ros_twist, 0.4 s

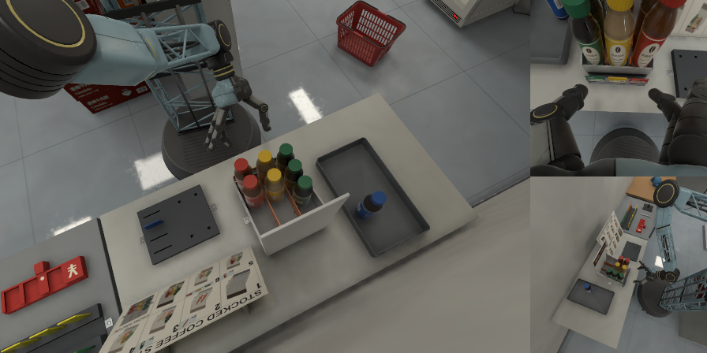R 454 206 163, 66 13 -74, 19 -98 0, 106, tips 0 -66 176, 30 121 160, 0 64 178, -30 124 157. Base. Camera 913 183 902, -38 5 -93, 24 97 -4

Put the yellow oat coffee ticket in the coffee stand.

twist: {linear: {x: -0.028, y: -0.006, z: 0.025}, angular: {x: 0.00, y: 0.06, z: 0.00}}
gripper: {position: 0.110}
thumb: {thumb_x: 0.000, thumb_y: 0.000, thumb_z: 0.000}
index: {index_x: 0.000, index_y: -0.003, index_z: 0.001}
middle: {middle_x: 0.000, middle_y: 0.000, middle_z: 0.000}
ring: {ring_x: 0.000, ring_y: 0.000, ring_z: 0.000}
cmd_vel: {linear: {x: 0.000, y: 0.000}, angular: {z: 0.000}}
